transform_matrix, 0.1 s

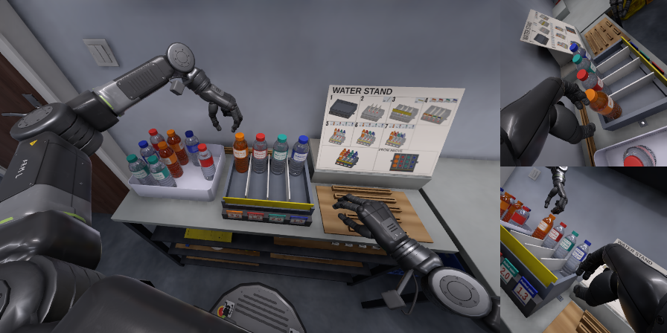R 386 -132 151, 52 48 -71, 52 48 71, 16, tips 15 31 124, 24 62 126, 6 62 126, -10 40 66, -21 39 60. L 530 265 248, 0 0 -100, -30 95 0, 33, tips 15 -23 124, 24 -71 125, 6 -71 125, -10 -40 66, -22 -39 59. Base. Head 19 45. Camera 94 27 587, 63 23 -74, 32 -95 -2
right matrix: -0.681 0.519 0.516 0.386 0.732 0.479 0.484 -0.132 0.004 0.708 -0.706 0.151; gripper: 0.016; thumb: 0.015 0.031 0.124; index: 0.024 0.062 0.126; middle: 0.006 0.062 0.126; ring: -0.010 0.040 0.066; little: -0.021 0.039 0.060
left matrix: -0.955 -0.297 -0.002 0.530 -0.297 0.955 0.001 0.265 0.002 0.002 -1.000 0.248; gripper: 0.033; thumb: 0.015 -0.023 0.124; index: 0.024 -0.071 0.125; middle: 0.006 -0.071 0.125; ring: -0.010 -0.040 0.066; little: -0.022 -0.039 0.059
base: 0.000 0.000 0.000
head: 0.326 0.783

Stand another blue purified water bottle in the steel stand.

right matrix: -0.681 0.520 0.516 0.386 0.732 0.478 0.484 -0.132 0.005 0.708 -0.707 0.151; little: -0.021 0.040 0.060
left matrix: -0.785 -0.620 -0.003 0.531 -0.620 0.785 0.000 0.292 0.003 0.002 -1.000 0.242; gripper: 0.035; thumb: 0.015 -0.022 0.124; index: 0.024 -0.072 0.125; middle: 0.007 -0.072 0.126; little: -0.021 -0.039 0.059
